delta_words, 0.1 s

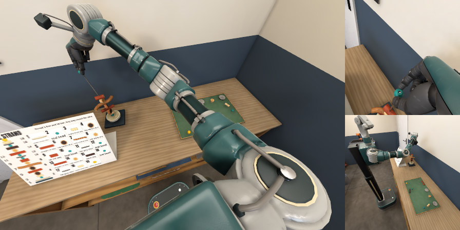R -401 297 447, -23 93 -30, -78 1 62, 5, tips 15 32 125, 15 61 126, 6 44 71, -10 41 63, -21 39 57. Base. Head -28 55. Camera 687, 0 82 57, 100 0 0

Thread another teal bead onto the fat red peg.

R down 10 away 1 close 5t500505499i500496499m500500500r500500500l500501499 B500500500 E500500
